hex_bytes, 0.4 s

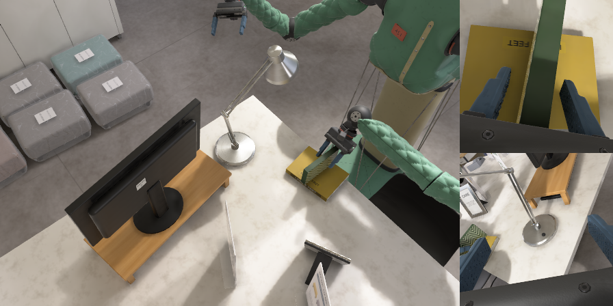R -33 1169 1331, -17 34 -92, -93 26 27, 110. L 342 1413 878, -53 74 -42, -62 1 78, 56. Camera 1498, -2 84 54, 100 2 0

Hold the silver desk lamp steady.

76B7E39127F778E7C05D18BB8047067F38078067CB
